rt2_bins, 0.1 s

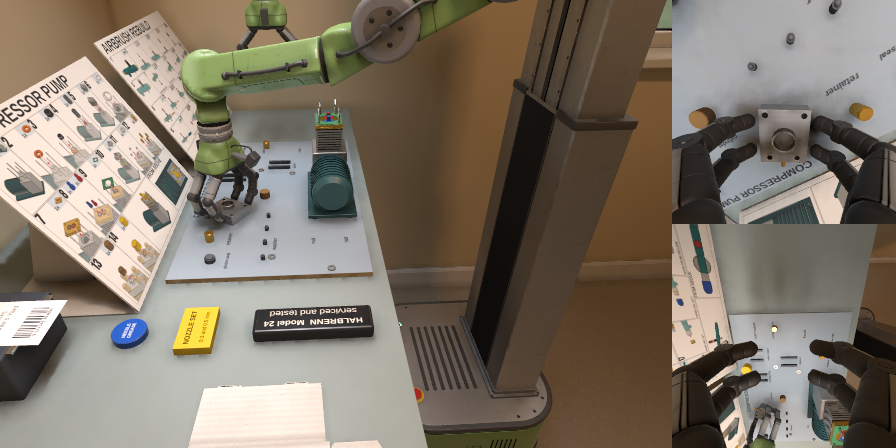R 489 -254 1009, 0 0 -100, -100 -1 0, 52, tips 18 -34 134, 18 34 134, -18 34 134, -18 -34 134. L 564 90 826, -1 0 -100, 56 83 0, 61, tips 18 38 139, 18 -38 139, -18 -39 139, -18 39 139. Base. Camera 390 846 1278, -4 -83 -55, -100 5 0

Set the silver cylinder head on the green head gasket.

0 128 128 128 128 128 128 150 128 128 128 128 128 128 128 128 128 128 128 128 128 128 126 128 128 128 132 128 128 128 128 128 128 128 128 128 128 128 128 128 128 128
